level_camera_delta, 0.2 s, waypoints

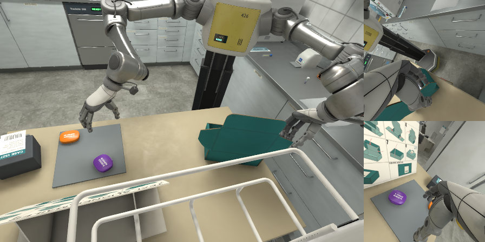R -232 553 491, 1 100 0, -81 1 -59, 91, tips 10 -3 134, 25 105 136, 7 105 135, -12 105 131. L 449 480 408, -25 92 -30, -10 -33 -94, 34, tips 14 -26 134, 25 -75 136, 7 -76 135, -11 -77 131. Base. Camera 686, 9 72 69, 99 -12 0

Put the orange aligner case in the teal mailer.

R434501497499512500499t500501500i500499500m500500500r500499500 L500500500t500500500i500500500m500500500r500500500 B500500500
